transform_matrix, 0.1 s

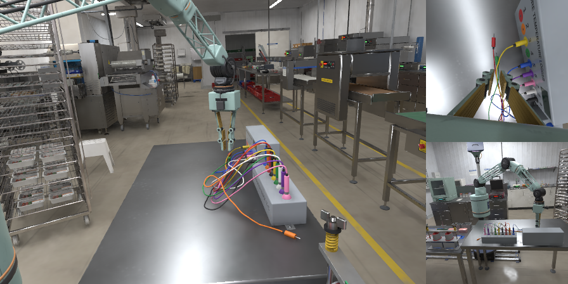R 769 -657 87, -1 0 -100, -42 -91 0, 18. Base. Camera -520 -577 473, 96 -1 -27, -3 -100 -6
matrix: 0.909 -0.417 -0.007 0.769 -0.417 -0.909 0.002 -0.657 -0.007 0.001 -1.000 0.087; gripper: 0.018
base: 0.000 0.000 0.000

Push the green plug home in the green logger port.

matrix: 0.964 -0.264 -0.001 0.783 -0.264 -0.964 0.000 -0.647 -0.001 0.000 -1.000 0.082
